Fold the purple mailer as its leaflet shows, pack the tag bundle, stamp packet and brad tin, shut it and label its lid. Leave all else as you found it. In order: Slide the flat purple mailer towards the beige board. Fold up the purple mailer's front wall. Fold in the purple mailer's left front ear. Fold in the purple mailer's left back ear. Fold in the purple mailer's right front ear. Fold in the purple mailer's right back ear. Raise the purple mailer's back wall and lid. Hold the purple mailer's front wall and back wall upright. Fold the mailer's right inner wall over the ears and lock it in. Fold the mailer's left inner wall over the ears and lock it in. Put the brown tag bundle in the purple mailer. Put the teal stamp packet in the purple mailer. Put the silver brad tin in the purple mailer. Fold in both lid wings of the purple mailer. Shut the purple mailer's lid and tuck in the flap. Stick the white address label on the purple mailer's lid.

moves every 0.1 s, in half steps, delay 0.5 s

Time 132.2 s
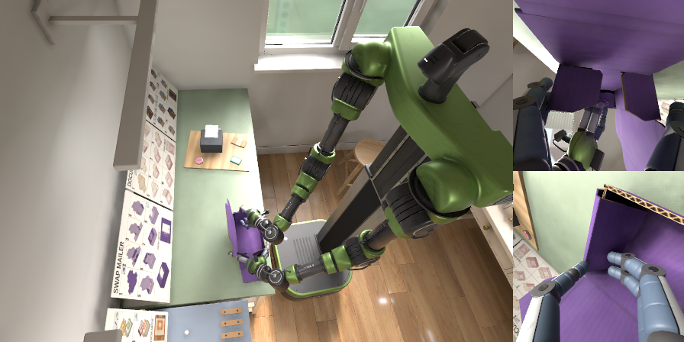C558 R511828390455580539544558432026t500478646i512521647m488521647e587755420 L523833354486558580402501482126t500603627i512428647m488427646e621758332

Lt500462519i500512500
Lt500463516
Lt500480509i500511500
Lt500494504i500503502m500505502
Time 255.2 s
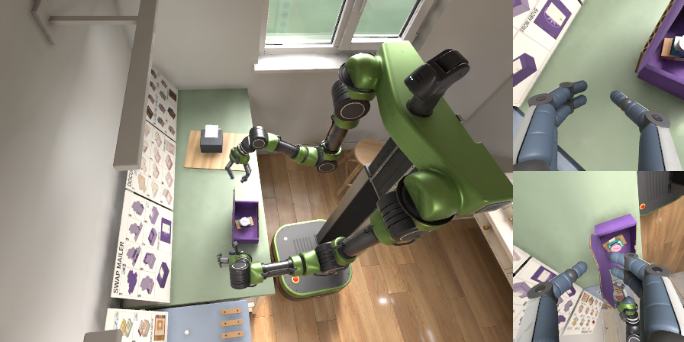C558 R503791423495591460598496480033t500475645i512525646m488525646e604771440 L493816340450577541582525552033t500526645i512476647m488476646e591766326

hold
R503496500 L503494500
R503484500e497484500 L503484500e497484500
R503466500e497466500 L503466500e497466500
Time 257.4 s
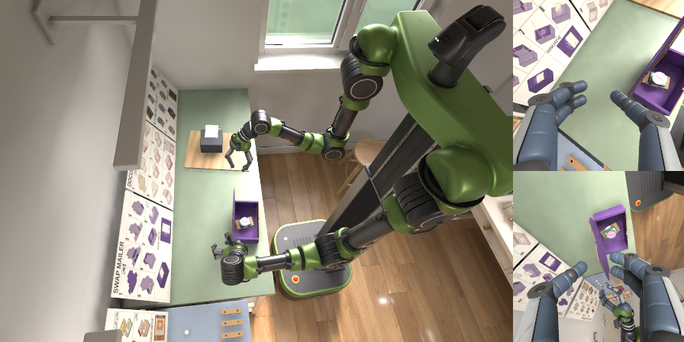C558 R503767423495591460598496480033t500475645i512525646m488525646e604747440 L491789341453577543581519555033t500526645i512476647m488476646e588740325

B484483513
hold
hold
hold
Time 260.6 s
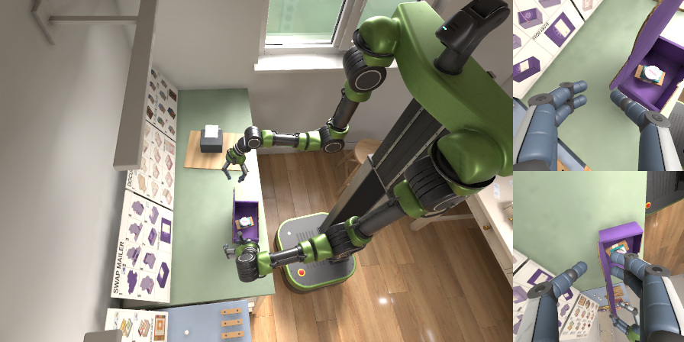C558 R499797425498591460599496486033t500475645i512525646m488525646e605747451 L501799345450577541578519559033t500526645i512476647m488476646e598740335

hold
R502498499
hold
hold
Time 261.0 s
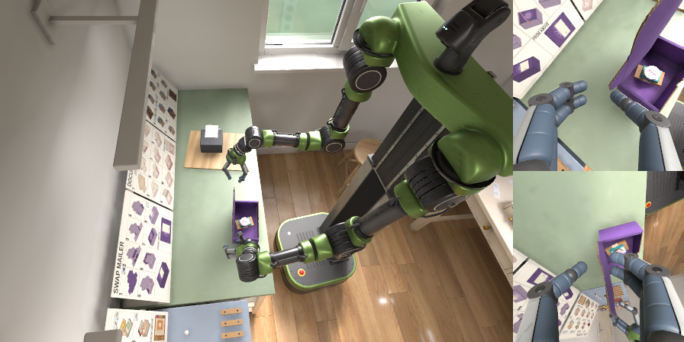C558 R500796426497591459599496486033t500475645i512525646m488525646e605747451 L502799345450577541578520559033t500526645i512476647m488476646e598740335

R504530483499500498500 L500526518502498499500
R504562468500500497500 L499552535502498496500
R506582458 L501570550
R504578462500500497500 L501566550
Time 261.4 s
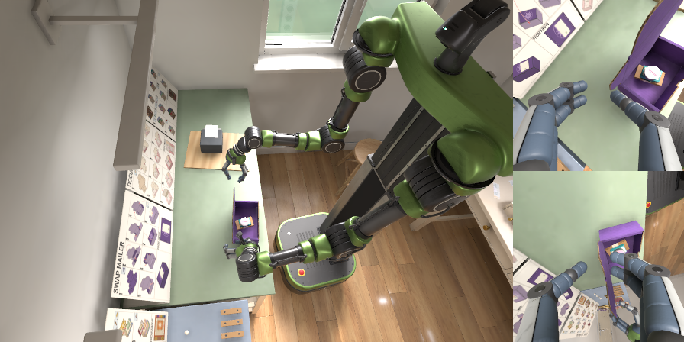C558 R500796425498591459599496486033t500475645i512525646m488525646e605747451 L502799345450577541578520559033t500526645i512476647m488476646e598740335

R504562470 L503554543
R503544479 L502538533500500500500
R504524489 L503522519
R503512495
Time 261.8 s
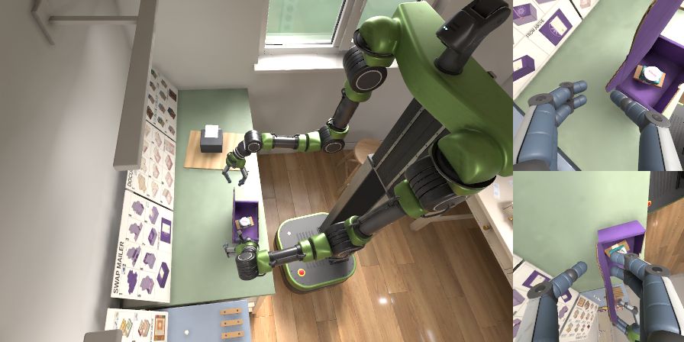C558 R500804421499591459599495486033t500475645i512525646m488525646e604747451 L501806350451577541578518560033t500526645i512476647m488476646e597739335

hold
hold
L503498500
R503498500
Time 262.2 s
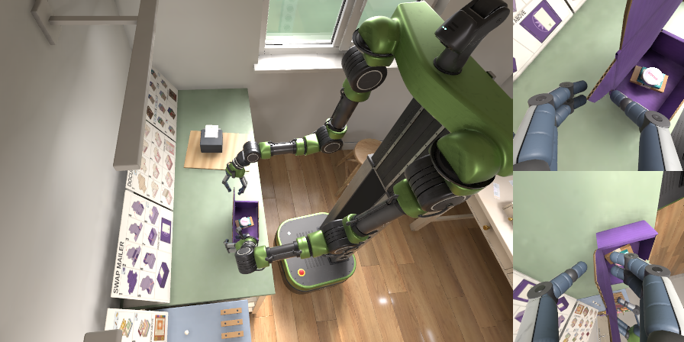C558 R500813417500591459599494486033t500475645i512525646m488525646e602747450 L501814356451577541578517560033t500526645i512476647m488476646e595739337

Rt500504500i500496500m500495500 Lt500496500i500506500m500505500
hold
Rt500504500i500496500m500495500 Lt500496500i500506499
Rt500504500i500496500m500495500 Lt500496500i500506499m500505500
Rt500504500i500496500m500495500 Lt500496500i500505500m500505500
Rt500504500i500496500m500495500 Lt500496500i500504500m500505500
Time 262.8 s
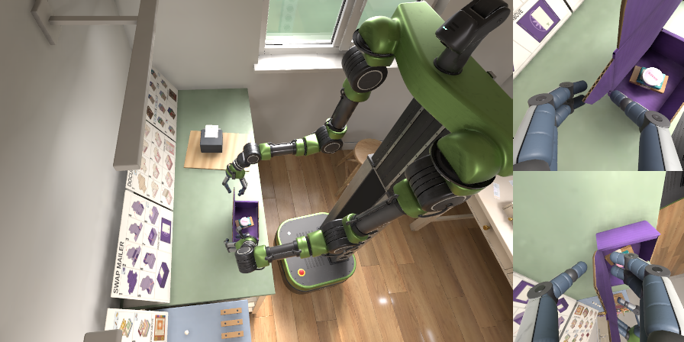C558 R500814417500591459599494486032t500475645i512525646m488525646e602747450 L501814356451577541578517560033t500526645i512476647m488476646e595739337

Rt500504500i500496500m500495500 Lt500496500i500504500m500505500
Rt500504500i500496500m500495500 Lt500496500i500505500m500505500
Rt500504500i500496500m500495500 Lt500496500m500505500
Rt500504500i500496500m500495500 Lt500496500i500505500m500505500
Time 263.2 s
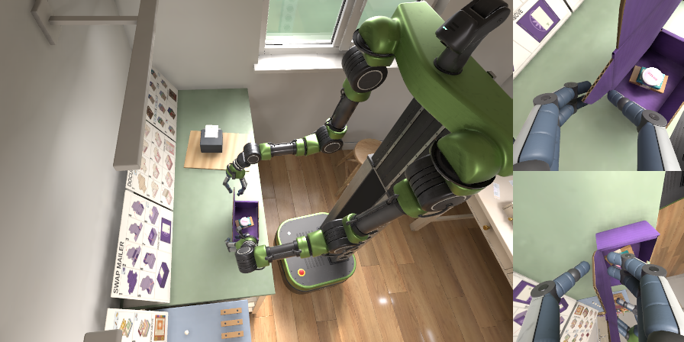C558 R500814417500591459599494486021t500480645i512519646m488518647e602747450 L502814356451577541578517560021t500520645i512483646m488482646e595739337

Rt500504500i500496500m500495500 Lt500496500i500505500m500501500
Rt500504500i500496500m500495500 Lt500501500i500505500
Rt500502500i500496500m500495500 Lt500497499i500502499m500505498
Rt500499500i500496500m500500499 Lt500489495i500506496m500512495
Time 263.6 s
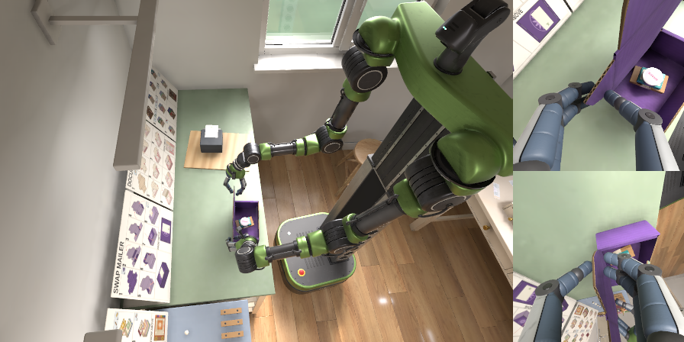C558 R500814417500591459599494486011t500485645i512515646m488513647e602747450 L501814356451577541578517560011t500515645i512488647m488487647e595739337

Ri500496500m500500499 Lt500481491i500511494m500517493
Ri500496500 Lt500481490i500512494m500517492
Rt500505498i500498499m500495499
Rt500513494i500494496m500489496 Lt500484492m500516493
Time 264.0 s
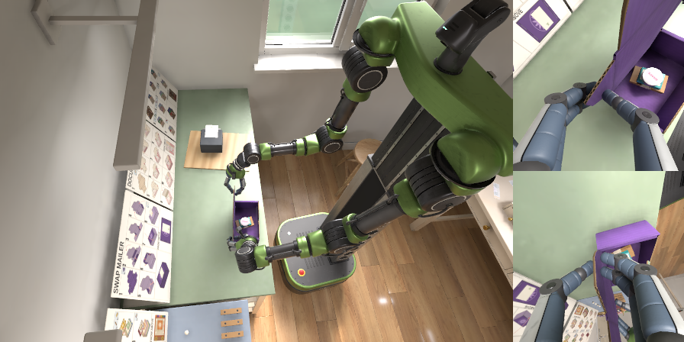C558 R500814417500591459599494486003t500489646i512510646m488508647e602747450 L502814356451577541578517560007t500514646i512494647m488487647e595739337

Rt500520490i500489494m500484493
Rt500519490i500488494m500484492
R506500500500504500500i500488494m500484492 L506498500
R516500500501512502500 L514500504500500503500
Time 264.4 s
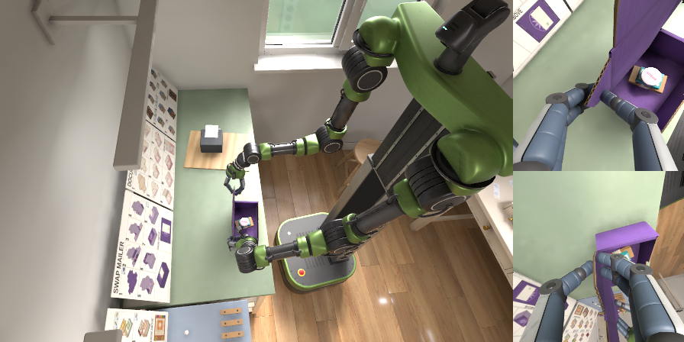C558 R500814417500591459599494486002t500487646i512506646m488508647e602747450 L502814356451577541578517560000t500510643i512496644m488491646e595739337

R523500499499526498500t500517491 L522502504501500504500
R527500495496546493500m500484492 L527500506
R532502494492562497500 L531502508504490507500
R536506490489568509500 L535506512509476513500t500485493i500512494
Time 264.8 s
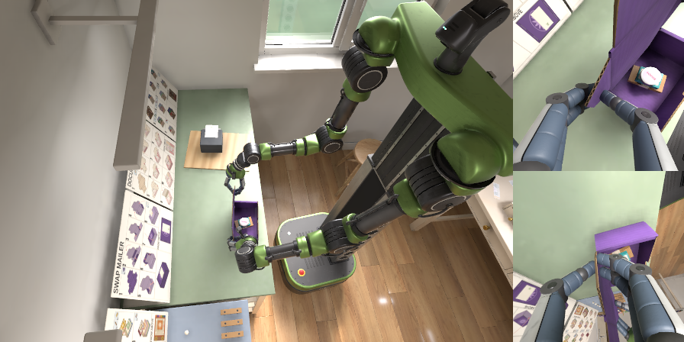C558 R500814417500591459599494486000t500491644i512505645m488506646e602747450 L502814356451577541578517560000t500510643i512497644m488491646e595739337

R539508487485570516500 L538508517515458514500
R537508484481572511500 L535508522522444507500
R528506481476576503500 L528506526526436499500i500514493
R520506477472578495500 L519504528529432494500
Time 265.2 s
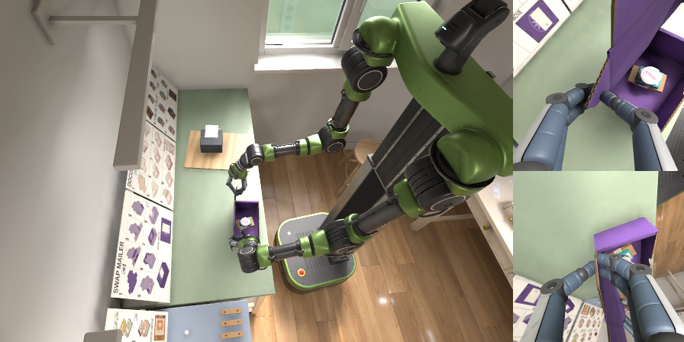C558 R503814416495591459595492470000t500491644i512504645m488506646e608747451 L505814357450576541578519560000t500509643i512496645m488491646e601741338

R516506476469580495500 L513504531530428495500
R515506474466580498500 L513506534533426501500
R515508471466578503500 L513506534532426507500i500515492m500513494
R513506473470574508500t500516493i500486493m500484492 L513506531532432512500
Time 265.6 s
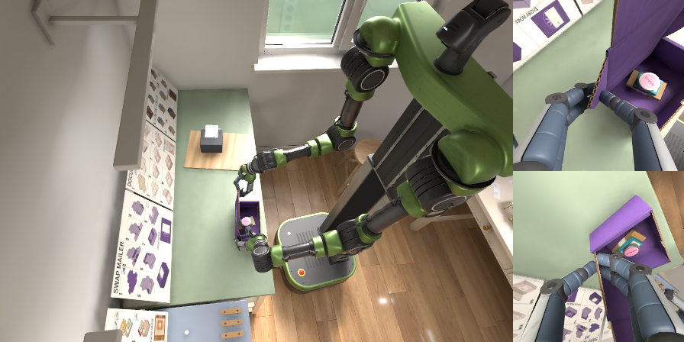C558 R509815414472586458576493435000t500491644i512505645m488506646e617746455 L510815358437570534560517578000t500508643i512495645m488492646e616745341

R516510478478558517500 L517508525527448519500
R518516487485536529500 L520516517516468531500
R519522494493512541500 L522522507503484540500
R521526500498498547500 L524528503494494545500
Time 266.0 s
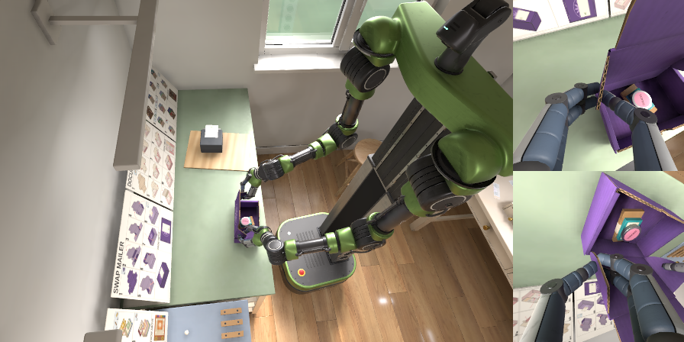C558 R511816411455580460539477411000t500492643i512506645m488506646e617746457 L511816363428567517524501597000t500509643i512495645m488493645e629747344

R520528501501490547500 L521528500490500546500i500516492m500511495
R518528503504486544500 L520530499487502546500
R515526503504486541500 L516528497486502542500
R511522501506488537500t500515493i500484492m500484491 L513526497489500536500
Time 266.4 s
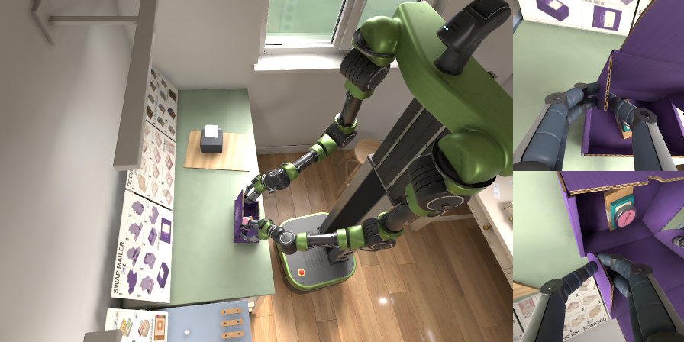C558 R513817408435569468513469406000t500492643i512507645m488506646e617746460 L513817366418557504497488599000t500509644i512495645m488494645e636747344

R509516498504492529500 L509518498492500528500
hold
R503504497 L503506500
R502500499500498503500
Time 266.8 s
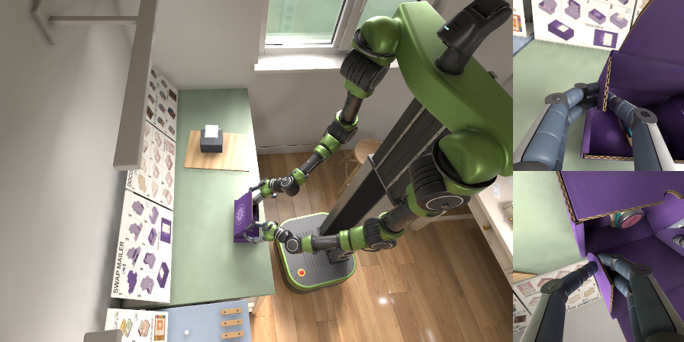C558 R516821409421550466525476406000t500492644i512507646m488506646e618745463 L516821366406534501499492600000t500509644i512495645m488494645e633747344

hold
hold
hold
R500498500t500511495i500487494m500488494 L501502502
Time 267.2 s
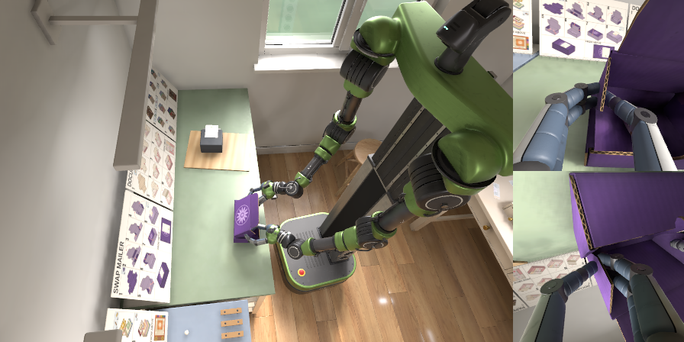C558 R517823409415539463532482407000t500492644i512507646m488505646e616745462 L517823365402519500499496600000t500509644i512495645m488494645e627746344

R501496502t500504498i500496498m500496498 Lt500486493i500516491
Rt500499500i500501500m500501500
R500494500t500498500i500502500m500502500
R503494500t500497500i500503500m500503500
R506492500t500497500i500504500m500504500
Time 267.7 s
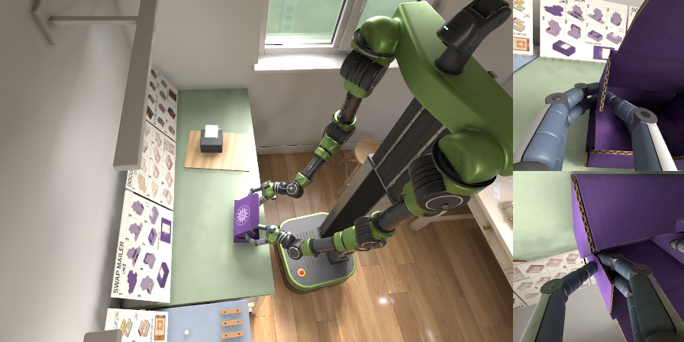C558 R517824409415538463533482407000t500492644i512507646m488505646e616745462 L517823365402519500499496600000t500509644i512495645m488494645e626746344

R517488501t500487500i500513500m500515500
R533482501t500476500i500521500m500521500
R552474502t500467500i500527501m500523501 Li500516491m500510496
R568466502t500471500i500529500m500528500
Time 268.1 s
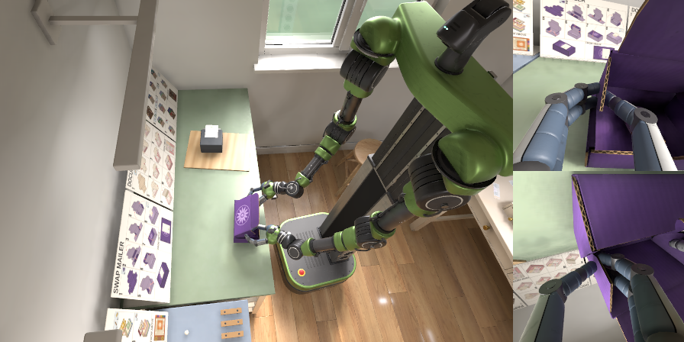C558 R517823409415538463533482407002t500489644i512508646m488507646e616745463 L517823365402519500499496600000t500509644i512496644m488494645e626746344

R579462503t500475500i500529500m500530500
R575462501502500499500t500477501i500528500m500531500
R550478494512498487500t500478501i500528500m500529499
R519496486523496475500i500518500
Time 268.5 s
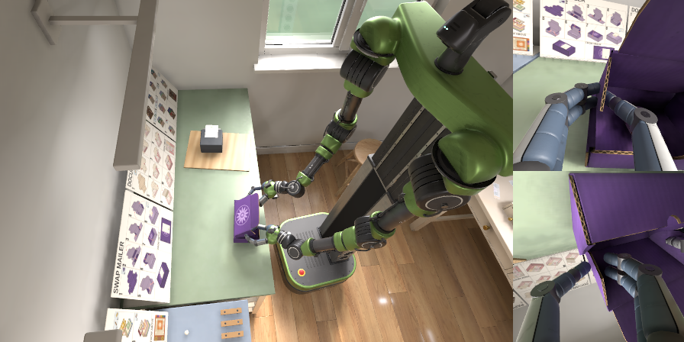C558 R520821409415538463533482407036t500470645i512524646m488523647e618744467 L517823365402519500499496600000t500509644i512496644m488494645e626746344

R500500484531492463500t500493499i500509499m500510499
R495492488533488458500
R500478494530482458500
R506466500528478459500
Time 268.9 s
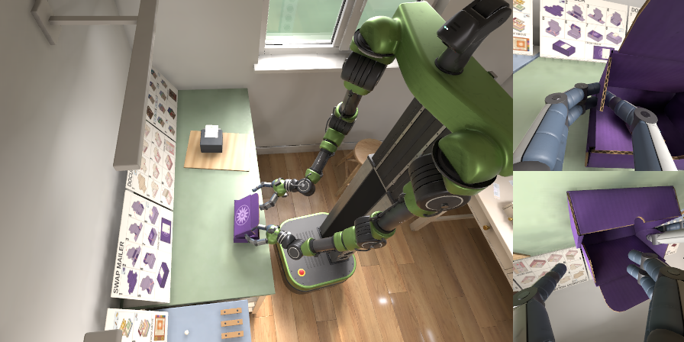C558 R532815409416539463533483407106t500436646i512560647m488560648e619742477 L517823365402519500499496600000t500509644i512496644m488494645e626746344

R510458505525474462500
R511452506524472463500
R511450506522468465500
R510450505522464465500
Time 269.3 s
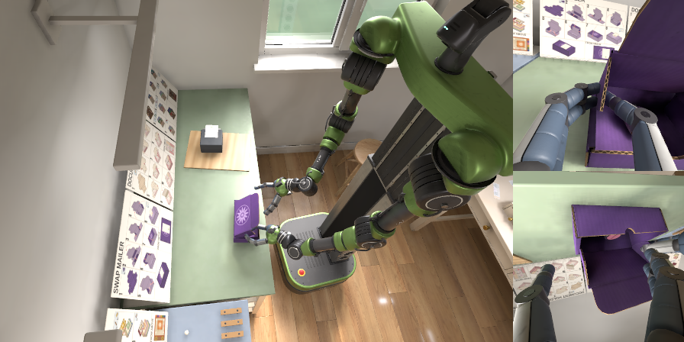C558 R533815407428561468534492406126t500426645i512573647m488574647e620742475 L517823365402519500499496600000t500509644i512496644m488494645e626746344

R507452505521462466500 Li500517490
R503456503521458466500
R495462497521456469500
R485470492522452468500
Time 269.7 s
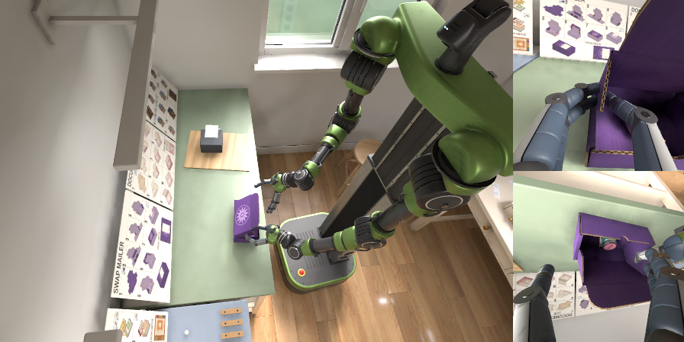C558 R535809408448580469546496412126t500425645i512574647m488574647e625742474 L517823365402519500499496600000t500509644i512496644m488494645e626746344

R470478484522448468500
R455484476521444466500
R436484466519438467500
R417482456519434467500
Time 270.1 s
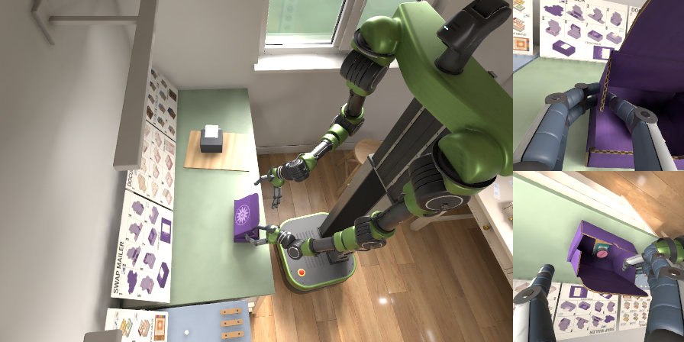C558 R537801408472591470564494423126t500425645i512574647m488574647e626743469 L517823365402519500499496600000t500509644i512496644m488494645e626746344

R399476445518430469500
R384472436515428471500
R383472432512430477500
R392482437508436482500
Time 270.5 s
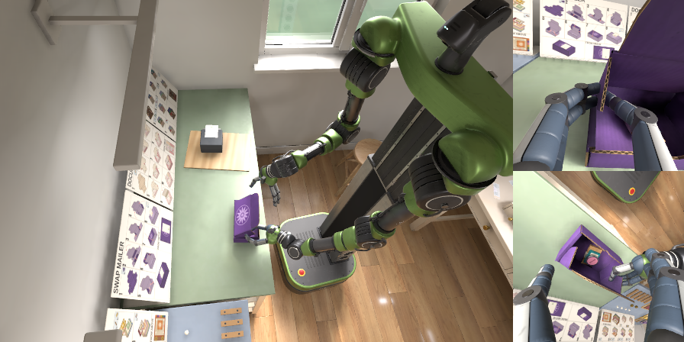C558 R532798406499597477582488445126t500425645i512574647m488574647e614746457 L517823365402519500499496600000t500509644i512496644m488494645e626746344

R427512455504456489500
R461540476502476496500
R489542494 Li500517490m500509496
R500526500
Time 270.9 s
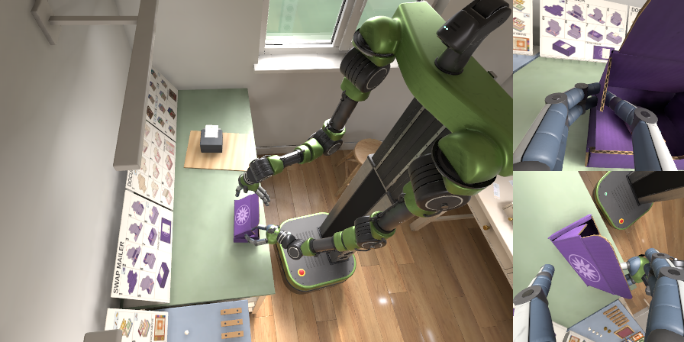C558 R515794397523597491595475479126t500425645i512574647m488574647e589745441 L517823365402519500499496600000t500509644i512496644m488494645e626746344

R501508502498500501500
hold
hold
hold
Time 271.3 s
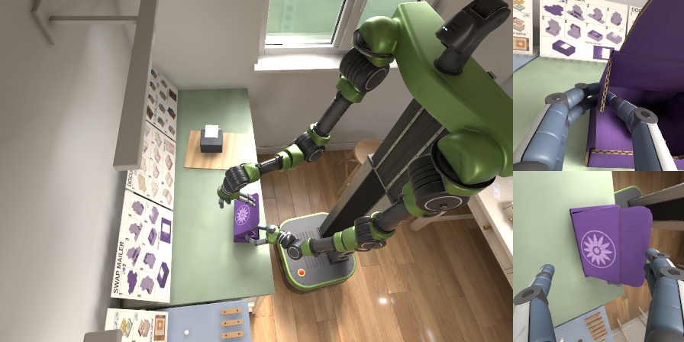C558 R503797390531595501595469502126t500425645i512574647m488574647e577741434 L517824365402519500499496600000t500509644i512496644m488494645e627747344

R524520503500500497500
R542538506
R548546506500500494500
R538538504500500494500
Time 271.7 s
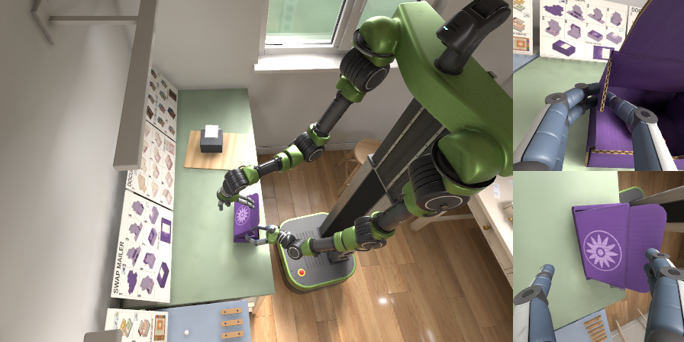C558 R503799390531595501595469502126t500425645i512574647m488574647e577741434 L517824365402519500499496600000t500509644i512496644m488494645e627746344

R525534502500500494500 L501502502
R518536503500500494500
R513538502499500493500m500499500
R508540501501500492500
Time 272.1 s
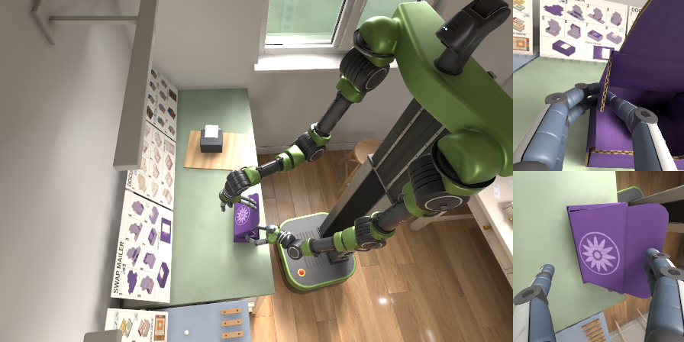C558 R508804390532595501595468502126t500425645i512574647m488574647e580742435 L518824365402519500499496600000t500510644i512496644m488494645e627747344

R506542500501500489500i500499501
R503542500501500486500m500497501 Lm500508497
R501540502500500482500i500497502m500496502
R501538502500500479500m500495502
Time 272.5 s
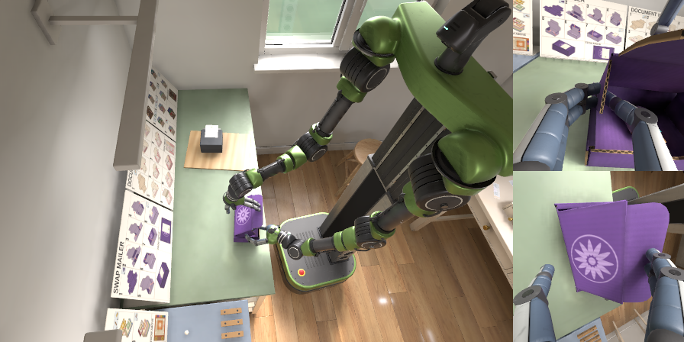C558 R511809390537593501593463502126t500425645i512575646m488576646e580742435 L518824365402519500499496600000t500510644i512496644m488494645e626746344

R501536502500500476500i500494503m500494503
R501532502500500476500i500493503m500493503
R503524503501500483500i500492503m500492503
R504516502i500491503m500491503
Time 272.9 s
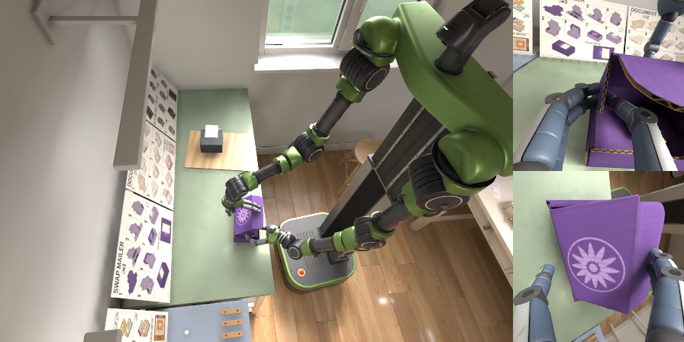C558 R511815390546589501589454502126t500425645i512578645m488578645e574740433 L518824365402519500499496600000t500510644i512496644m488494645e626746344

R504510502i500491503m500491504
Ri500492503m500491504
Ri500492502
Ri500492503
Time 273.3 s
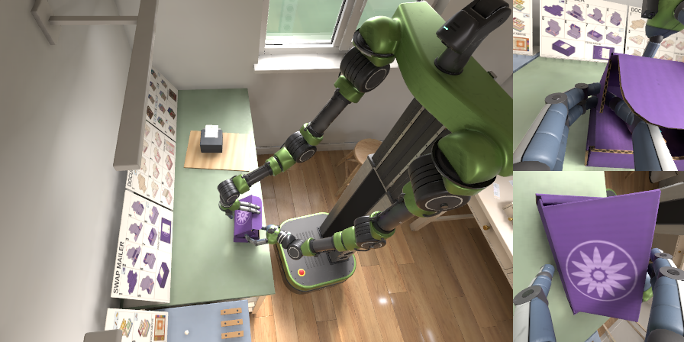C558 R512820390559581501581441502126t500425645i512578645m488577645e564734429 L518824365402519500499496600000t500510644i512496644m488494645e626746344

Rm500492503
hold
Rt500509500i500497501m500497501
Rt500507501
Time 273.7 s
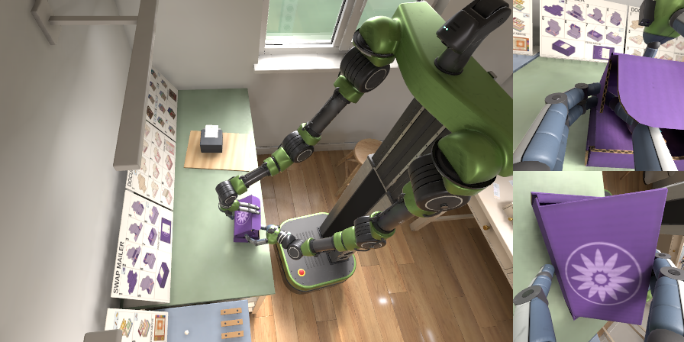C558 R512821390560580501580440502126t500425645i512575646m488575646e564734428 L518824365402519500499496600000t500510644i512496644m488494645e626746344

Rt500506502i500493502m500493502
Rt500510505i500486505m500486505
Rt500514505i500482506m500482506
Ri500484505m500484505 Li500518489
Ri500486504m500486504
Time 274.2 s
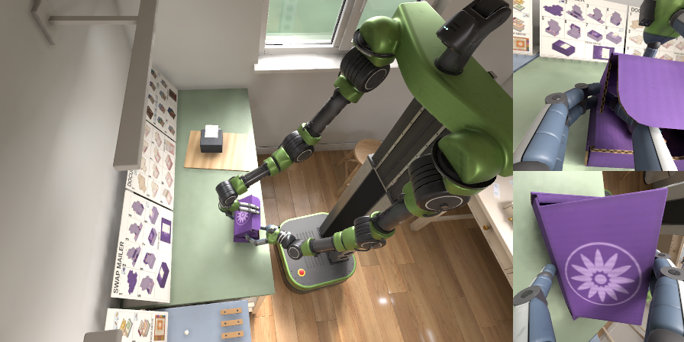C558 R512821390560580501580440502126t500430645i512576646m488576646e564734428 L518824365402519500499496600000t500510644i512496644m488494645e626746344

Ri500487504m500487504
Ri500488504
hold
hold
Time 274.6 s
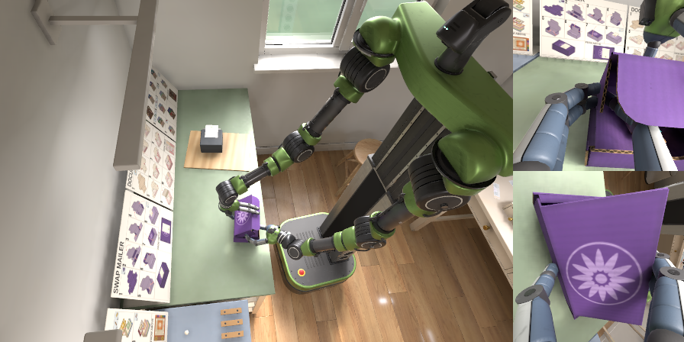C558 R512821390559581501581441502124t500431647i512572647m488573647e564734428 L518824365402519500499496600000t500510644i512496644m488494645e626746344

L503498500t500493497i500509495m500504499
L503494500t500499500i500501500m500501500
L506492500t500501500i500499500m500498500
L513492502t500502500i500498500m500497500
L531490502500502500500t500503499i500497499m500496499
L551488504500506497500t500508500i500489501m500490500
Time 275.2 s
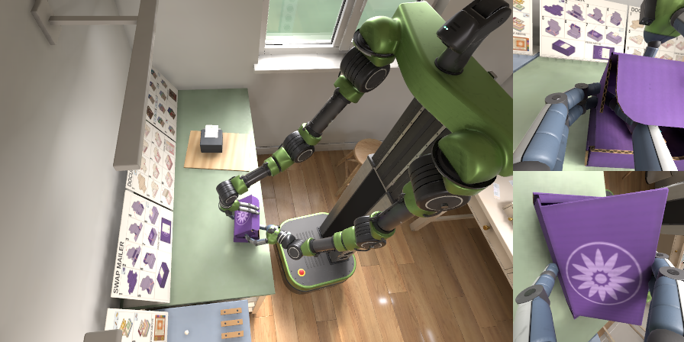C558 R512821390559581501581441502123t500431647i512572647m488572647e564734428 L518824365402519500499496600000t500510644i512496644m488494646e626746344

R504506502500500503500 L568484502502512496500t500517501i500479502m500481501
R506508500500500506500 L574480502502520493500t500521501i500476502m500477501
R508510501499500511500 L572480501503526492500t500515501i500482501
R510512502500500516500 L562480502505528490500t500510500
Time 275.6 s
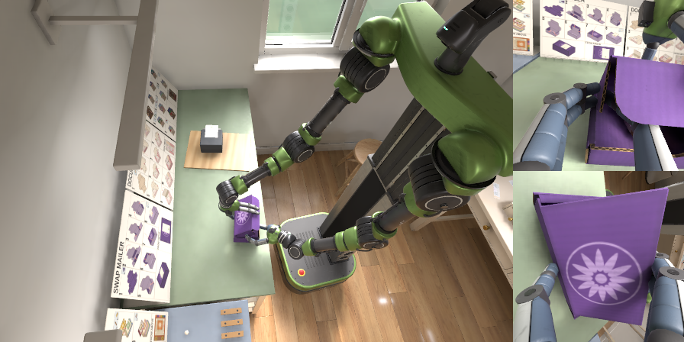C558 R512821390558581501581441502123t500431647i512572647m488572647e565735428 L519823365402519500500496600003t500513644i512493644m488491646e630747344

R511514501500500518500 L533472498505526490500t500506500i500495500
R511516501499500520500 L502468496505524490500
R511514501499500517500 L473488494t500501500
R508512501499500514500 L458516494t500498500
